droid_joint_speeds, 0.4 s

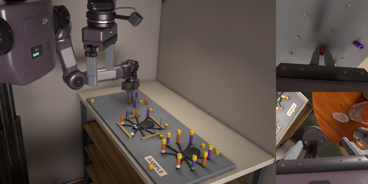R joints -24 146 43 102 -81 49 139, 454 -233 498, 0 0 -100, 0 -100 0, 110. L joints 6 8 47 83 28 -93 79, 325 569 39, 0 0 -100, 42 91 0, 12. Torso joints 841. Base. Camera 694 -865 745, -20 89 -40, 97 24 4

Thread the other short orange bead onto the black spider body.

[0.00, 0.00, 0.00, 0.00, 0.00, 0.00, 0.00, 0.00, -0.08, 0.06, -0.09, 0.21, 0.05, -0.22, 0.05, 1.00, 0.000, 0.000, 0.000, 0.000]
